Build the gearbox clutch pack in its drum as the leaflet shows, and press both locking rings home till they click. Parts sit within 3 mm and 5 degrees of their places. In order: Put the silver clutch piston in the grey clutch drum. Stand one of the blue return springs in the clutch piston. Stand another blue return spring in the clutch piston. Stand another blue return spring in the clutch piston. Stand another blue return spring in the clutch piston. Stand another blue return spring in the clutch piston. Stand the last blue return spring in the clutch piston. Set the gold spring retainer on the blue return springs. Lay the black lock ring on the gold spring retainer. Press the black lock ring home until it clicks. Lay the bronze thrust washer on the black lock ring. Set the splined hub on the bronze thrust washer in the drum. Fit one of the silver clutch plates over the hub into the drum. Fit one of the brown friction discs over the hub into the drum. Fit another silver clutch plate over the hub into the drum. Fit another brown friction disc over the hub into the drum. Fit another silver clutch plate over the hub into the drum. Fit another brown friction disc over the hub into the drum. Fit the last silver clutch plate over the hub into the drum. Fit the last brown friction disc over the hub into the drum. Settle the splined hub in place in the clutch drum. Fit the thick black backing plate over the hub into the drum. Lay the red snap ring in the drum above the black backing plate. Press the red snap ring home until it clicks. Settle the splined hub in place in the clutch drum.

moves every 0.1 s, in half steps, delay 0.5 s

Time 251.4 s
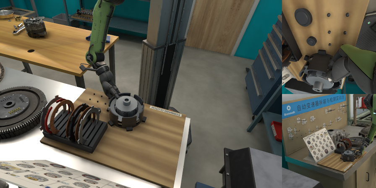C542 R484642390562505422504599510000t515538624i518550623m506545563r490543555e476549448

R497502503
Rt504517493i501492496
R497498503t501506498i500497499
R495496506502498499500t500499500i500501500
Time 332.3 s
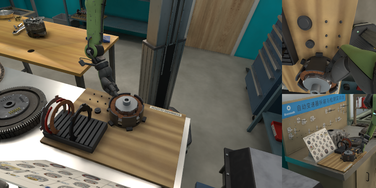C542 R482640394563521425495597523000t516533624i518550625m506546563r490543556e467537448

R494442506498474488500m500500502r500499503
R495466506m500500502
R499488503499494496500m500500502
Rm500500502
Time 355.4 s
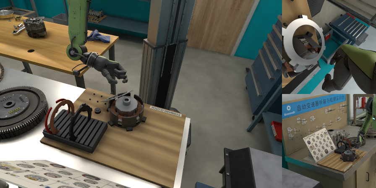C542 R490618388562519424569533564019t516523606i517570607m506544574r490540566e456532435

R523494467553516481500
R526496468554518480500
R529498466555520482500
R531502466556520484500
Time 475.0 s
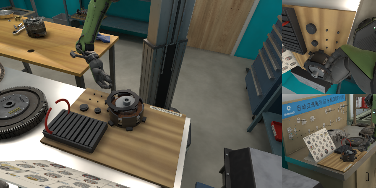C542 R473631404568489428507599491018t515530625i523564626m506562625r490540566e473547454

hold
Rm500500498
hold
hold
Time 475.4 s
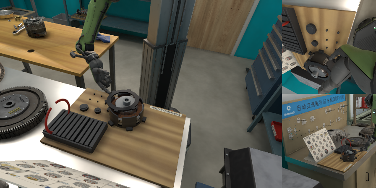C542 R473631404568489428507599491065t515493624i518602625m506543583r490540566e473548454

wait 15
R503506497500502500500t500504501i500496501
R506514493501504502500t500516502i500485502
R508518492501506502500t500517501i500483501
R508516492503506501500t500514500i500487500
R509516490502506499500t500512500i500489500
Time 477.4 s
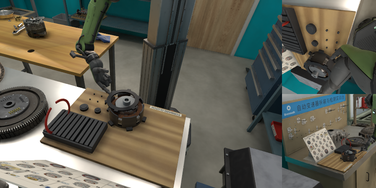C542 R473631404568489428507599491071t515488623i515605624m506543574r490540566e473548454

R509516490500506500500t500515500i500488500
R510516487501506502500t500516500i500488500
R514514486i500488500
R517510484t500509500i500490500
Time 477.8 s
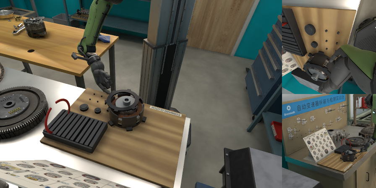C542 R474634403565490425506600492046t515505624i515588625m506543574r490540566e475550454

R517504482t500502500i500495500
R517500482t500502500i500496500
R515500483t500499500
Rt501509498i501489497m500500499r500500499
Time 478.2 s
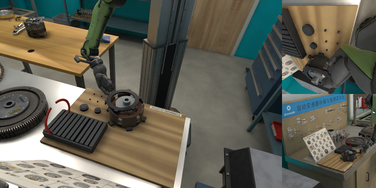C542 R476637400563491423505600492025t515520624i515575625m506543574r490540566e477552453

R503498497500500500500t500502500i500499500m500501500r500500501
Rt500508499i501491498m500500499r500500499
Rt501515496i502486496m500500497r500500497
Rt499501501i499499501m500500501r500500501
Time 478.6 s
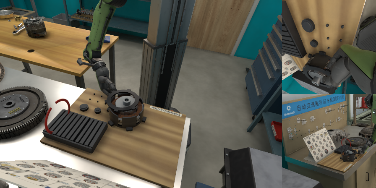C542 R479638397563491423505600492016t515524624i516568626m506543574r490540566e477552453

Rt499499502i499502502r500500502
Rt499494502i498505502r500500502
Rt501505499i501495499m500500499r500500499
Rt500504500i500497500m500501500r499500500
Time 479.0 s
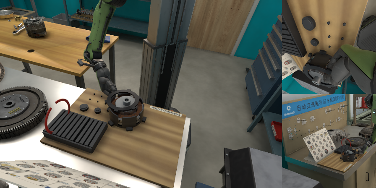C542 R480638396563491423505600492007t516531623i516561624m506543573r490540565e476552453

Rt500505500i500496500m500500501r500500501
Ri500498501m500500501r500500501
Rt500504500i501496500
Rt500499500
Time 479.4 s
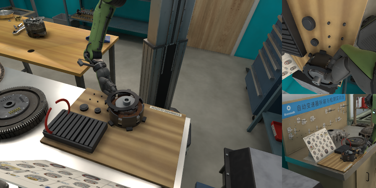C542 R480638396563491423505600492005t515532624i516560625m506543574r490540566e476552453

Rt500503499i500496498m500500499r500500499
Rt501508497i501492497m500500497r500500497
Rt501511496i502490496
Rm500500497r500500497
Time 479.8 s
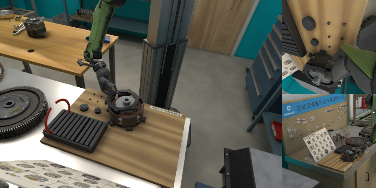C542 R480638396563491423505600492000t515537624i516556626m506544575r490540566e476552453

Rm500500497r500500497
Rm500500497r500500497
Rm500500497r500500497
Rm500500497r500500497
R502500499t501511496i502488495m500500497
R505496491506500500500t502519493i503481491m500500497r500501498
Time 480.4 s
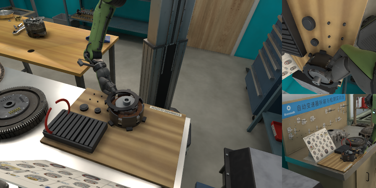C542 R480638396563491423505600492000t516538624i517555625m506544571r490540563e476552453

R511492485513500501500t502522491i503478489m500500497
R515490483513500501500r500501498
R516492487512500502500m500501498r500501499
R513494490r500501499
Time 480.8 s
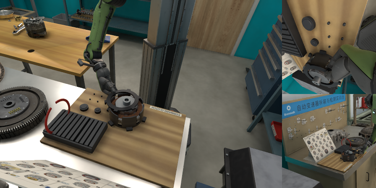C542 R480638396563491423505600492000t516538624i517555625m506544568r490540559e476552453

R510496494503500501500
R508498494503500501500
R506498493
R504500494501500502500
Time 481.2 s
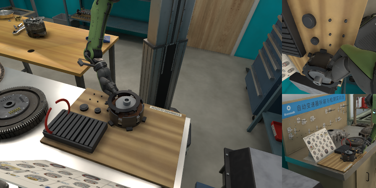C542 R482637393563497422505600501000t515539624i517554625m506544564r490541557e471546454

R501502497502500504500
hold
hold
R500502500507500508500t504522490i503479490r500501499
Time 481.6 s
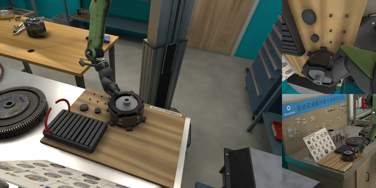C542 R484637392563500422504600504000t515539624i517554625m506545563r490542556e470544454

R498502501517502515500
R499500503521502519500
R500498504518502518500
R500498504512502513500
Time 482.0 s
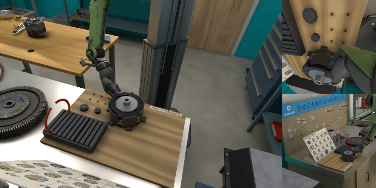C542 R485637391563502422502600505000t515539624i517553625m506545563r490542556e470544454

R500498504
hold
hold
R495496504499500498500t502516494i502483493
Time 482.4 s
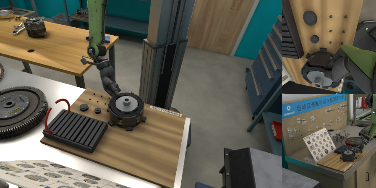C542 R485637391561518423492598516000t515539623i517554625m506545563r490543555e464536453

R492494506501498497500t501505498i501494498
R489494509t500499500i501500500
R487494512502498499500t501498500i501502500
R487496516499498498500t500496500i500502499
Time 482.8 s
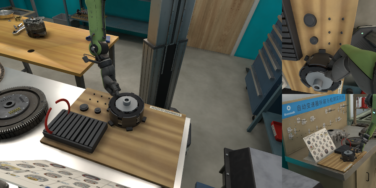C542 R485637391560523423488597520000t516540623i517554625m506545563r490543555e463535453

R485498517499496498500i500501499
R482494518499496498500t500498500i500500499
R481486517499492498500
R482468514498482494500t500499501i499501500m500500502r500499503
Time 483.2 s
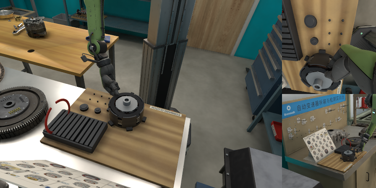C542 R483636392561523424489597520000t515539623i517557626m506545563r490543555e463534452

R485450511498474490500t500498501m500500504r500499505
R486446508499474487500m500497506r500499505
R490454506500478489500m500499507r500499505
R495472504500486494500t500499500m500501504r500499505
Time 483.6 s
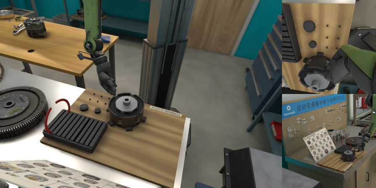C542 R480635396564522426490597520001t515536623i517559625m506545563r490543555e462532453

R501488502m500501504r500499504
Rr500499503
Rm500499503
Ri499501500m500500501
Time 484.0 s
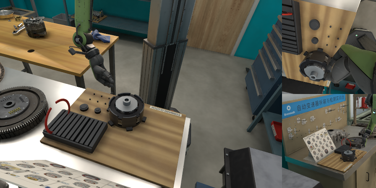C542 R477624399578516439494598517003t515534624i516560625m506543569r490542561e457524447

Rt500495502i499507502m499500505
Rt499482503i499522503m499503520
Rt500467501i502533501m498522542
Rt500462497i506534497m498555545
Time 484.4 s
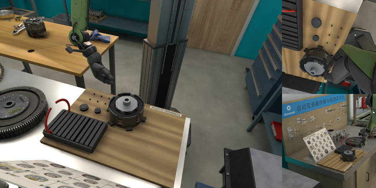C542 R477623399579515441494598517004t515533624i516560625m507543574r490540566e457523446

Rt501471496i506524496m501554529
Ri507513497m502540509
Ri504505499m502518500
hold
R499500498502502499500t500504501i500496501m500496499
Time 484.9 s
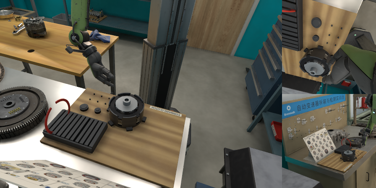C542 R477623399579515441494598517033t515516627i515582628m505547596r490540566e457523446

R491500493508512492500t500512502i500488501m500488500
R481500484518524486500t500513501i500486501m500488500
R473500481527532480500t499513500i500489500m500488500
R469496478534536477500t499510500i500489500m500488500
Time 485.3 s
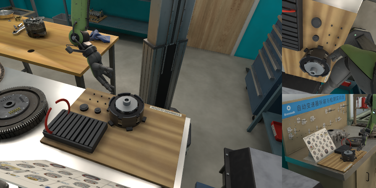C542 R477623399579515441494598517096t515488623i523606624m506604626r490540566e457523446

R467494477538538478500t500512500i500489500m500488500
R469494476539538480500t500514500i500489500m500488500
R469492476538538478500i500489500m500488500
R469492476538538478500t500510500i500488500m500488500
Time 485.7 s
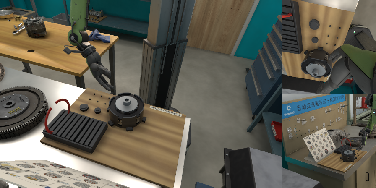C542 R475623397574515435501597524082t516498625i523594626m506595625r490540566e457523446

R469490476539538480500t500509500i500487500m500488500
R470490475539538480500t500510500i500487500m500488500
R470490475537540480500t500510500i500494500m500495500
R471490477537540480500t500509500i500495500m500495500
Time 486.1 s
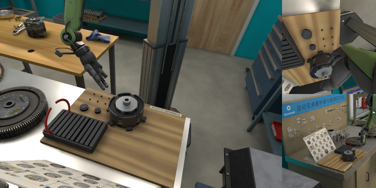C542 R466622391555525421529584547050t515515625i523579626m506579625r490540566e456521440

R471488477537540480500t500505499i500495499m500496499
R470486475537540480500t500502500i500498500m500497500
R472484475536540483500t500506498i500497499m500497499
R472484475536542483500t501513496i499494498m500495498r500500497
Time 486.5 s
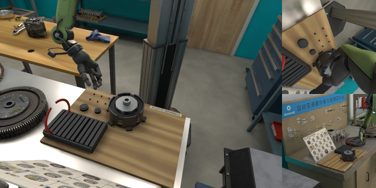C542 R460621386539540417552565555026t515524625i524565626m506566625r490540566e456520435

R473482476536544483500t500500501i500501500m500501500r500500501
R473482476534544484500t500496502m500502501r500500501
R473480476535544486500
R475478476535544486500
